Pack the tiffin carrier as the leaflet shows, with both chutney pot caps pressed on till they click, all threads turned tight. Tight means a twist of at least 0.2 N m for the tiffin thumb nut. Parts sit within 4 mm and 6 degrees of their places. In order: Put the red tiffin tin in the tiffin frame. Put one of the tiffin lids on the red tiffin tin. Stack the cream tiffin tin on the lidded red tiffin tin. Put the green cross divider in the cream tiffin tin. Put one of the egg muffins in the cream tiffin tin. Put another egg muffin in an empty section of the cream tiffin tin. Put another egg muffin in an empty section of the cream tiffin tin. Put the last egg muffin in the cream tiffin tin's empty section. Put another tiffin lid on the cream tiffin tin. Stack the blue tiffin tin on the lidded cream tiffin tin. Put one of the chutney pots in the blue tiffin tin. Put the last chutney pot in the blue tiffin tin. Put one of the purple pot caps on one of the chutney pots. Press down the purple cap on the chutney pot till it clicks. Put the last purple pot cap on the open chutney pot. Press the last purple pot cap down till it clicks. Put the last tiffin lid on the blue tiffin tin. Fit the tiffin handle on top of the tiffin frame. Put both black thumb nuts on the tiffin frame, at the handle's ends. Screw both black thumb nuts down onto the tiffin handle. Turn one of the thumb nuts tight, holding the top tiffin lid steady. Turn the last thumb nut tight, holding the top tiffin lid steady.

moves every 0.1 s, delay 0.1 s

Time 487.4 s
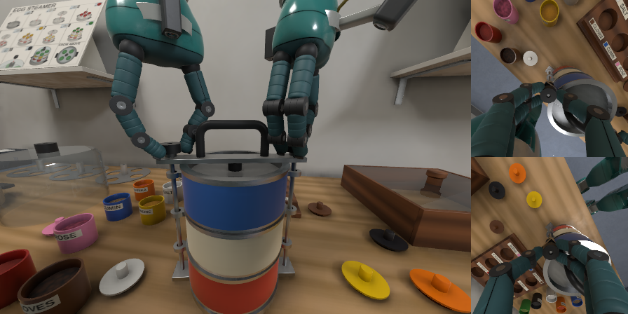C514 R521507301500600500441500419018t500482645i512518647m488516646e590457272 L483508298500600500578500563018t500518646i512484647m488483647e410461290 E509514

R499500500500448500500i500502500 L499500500501447500500t500503500i500496500m500497500
R499500500500446500500i500501500e499504501 L499500500501445500500t500503500
R499500500499445500500m500501500 L499500500501445500500t500501500
R499499500500445500500m500501500 L499500501501445500500
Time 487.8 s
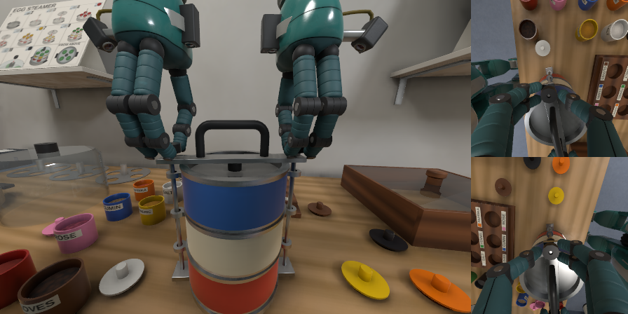C514 R521507301500600500514500401023t500480645i512520647m488519646e589460272 L483508298500600500510500599025t500522646i512480647m488480647e409459289 E509514

R499500499500446500500t500499500 L499500500500445500500
R499500499500450500500m500501500e500504501 L499500500500449500500
R499500500500468500500 L499500500500468500500i500500499
R500500500 L500500500500489500500
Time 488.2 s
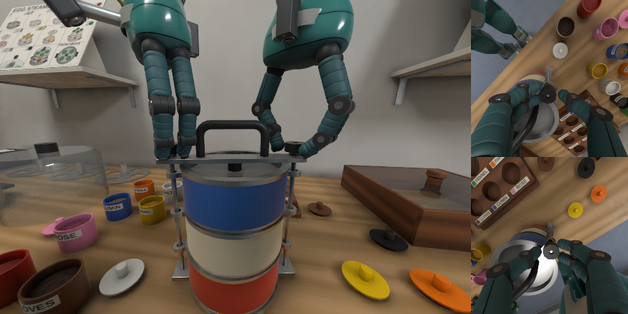C514 R520507300500600500578500438024t500479645i512520647m488520646e588462273 L482508298500600500438500579026t500522646i512480647m488479647e409456288 E509514

hold
hold
R501500500499498501500t500504500i500496500m500496500 L501499500500498500500t500495499i500504500m500505499
R501500500499500501500t500505500i500495500 L501499499500500500500t500494499m500506499
